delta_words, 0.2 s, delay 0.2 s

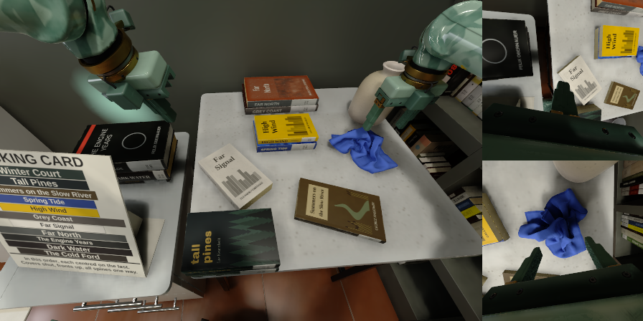R 368 340 388, 1 100 1, 100 -1 7, 79. L -142 248 311, 24 93 26, 96 -20 -19, 0. Base. Head 9 52. Camera 1193, 0 78 62, 100 0 0

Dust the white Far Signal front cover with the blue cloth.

R left 4 down 9 near 1 L right 0 tipaway 0 B500500500
